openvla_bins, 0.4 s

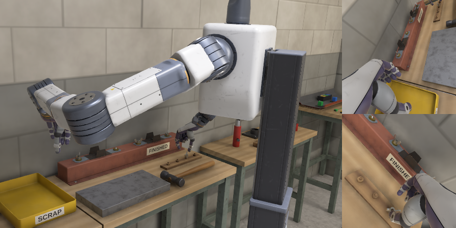R 61 158 1735, -6 96 26, -86 -18 47, 24, tips 15 20 124, 15 74 125, 6 44 74, -10 40 66, -21 39 60. L -359 102 1217, -5 96 26, -2 26 -97, 64, tips 15 -8 124, 21 -86 126, 4 -86 126, -13 -86 122, -28 -88 109. Base. Camera 669, 5 -96 -26

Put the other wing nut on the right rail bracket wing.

134 129 131 128 129 128 64 128 128 128 128 128 128 128 128 128 128 128 128 128 128 128 128 128 128 128 128 128 169 128 128 128 128 128 128 128 128 128 128 128 128 128 128 128 128 128 128
